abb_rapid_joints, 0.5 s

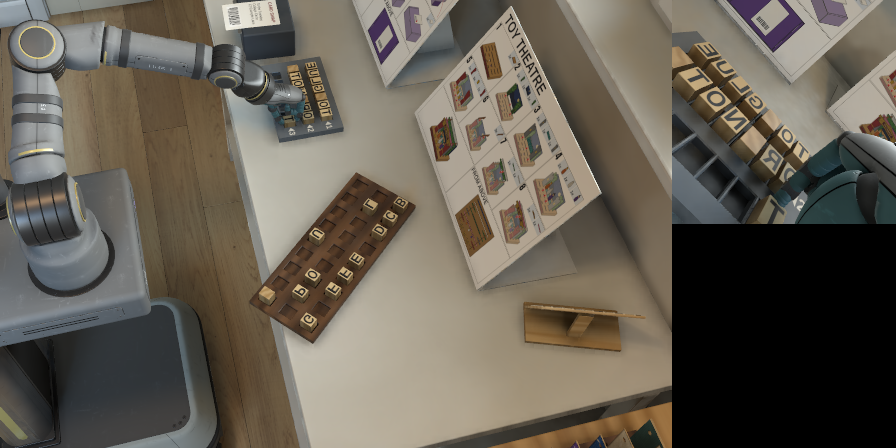R joints -91 65 -80 108 80 36 -17, 503 224 29, 3 0 -100, 100 -1 3, 8, tips 13 25 104, 13 54 105, 6 37 53. Torso joints 402. Base. Camera 290 -796 1255, 16 52 -84, 97 -26 3
MoveAbsJ [-91.1,65.4,-80.0,107.6,79.9,36.1,-17.3], vmax, fine, tool0;
g_MoveTo 8.4;
Set_thumb [12.5,24.7,104.0];
Set_index [12.8,54.3,105.1];
Set_middle [5.5,37.1,53.4];
Set_torso [402.4];
Set_base [0.0,0.0,0.0];

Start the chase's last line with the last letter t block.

MoveAbsJ [-90.9,65.2,-79.8,107.7,80.1,36.1,-17.6], vmax, fine, tool0;
g_MoveTo 13.5;
Set_thumb [12.3,22.1,104.2];
Set_index [12.8,57.1,105.4];
Set_middle [5.5,36.6,55.3];
